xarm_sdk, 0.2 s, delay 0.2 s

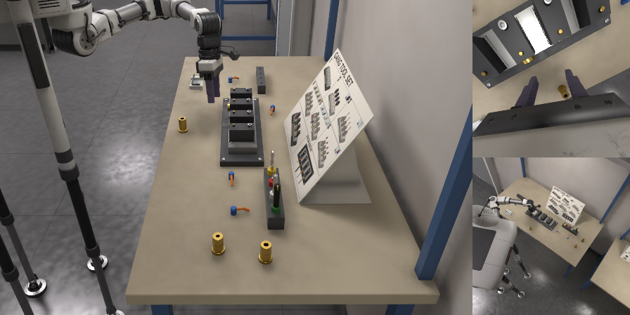R 593 -236 983, -2 -19 -98, -62 -76 17, 54. Base. Camera 122 -1378 1610, 35 74 -57, 90 -44 0
arm.set_servo_cartesian([593.4, -236.4, 982.8, 170.4, -5.8, -38.2])
arm.set_gripper_position(417)
base.move(0.0, 0.0, 0.0)

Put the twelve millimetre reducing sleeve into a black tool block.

arm.set_servo_cartesian([551.3, -211.1, 974.7, 159.8, -23.7, -57.0])
base.move(0.0, -0.2, 0.0)
